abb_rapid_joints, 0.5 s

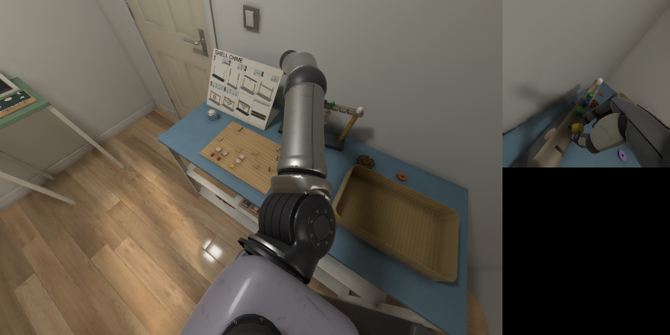R joints 129 59 -23 41 123 75 -49, 250 -734 1028, 2 -30 -95, -98 -21 4, 6, tips 14 25 104, 13 49 106, 6 37 57, -8 34 51. Torso joints 832. Base. Head -55 58. Camera 90 -60 1490, 30 -43 -85, -82 -57 0
MoveAbsJ [129.1,59.4,-23.3,40.5,123.4,74.5,-49.2], vmax, fine, tool0;
g_MoveTo 5.5;
Set_thumb [13.7,24.8,104.5];
Set_index [13.1,49.0,106.0];
Set_middle [5.6,36.9,57.5];
Set_ring [-8.0,34.1,51.2];
Set_torso [831.6];
Set_base [0.0,0.0,0.0];
Set_head [-55.0,57.9];

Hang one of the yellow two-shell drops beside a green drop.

MoveAbsJ [118.6,61.1,-16.3,30.5,125.6,75.3,-54.8], vmax, fine, tool0;
g_MoveTo 0.0;
Set_thumb [13.8,31.1,103.1];
Set_index [14.1,42.3,104.1];
Set_middle [5.5,36.8,58.2];
Set_ring [-8.0,34.1,51.7];
Set_base [0.1,0.0,0.0];
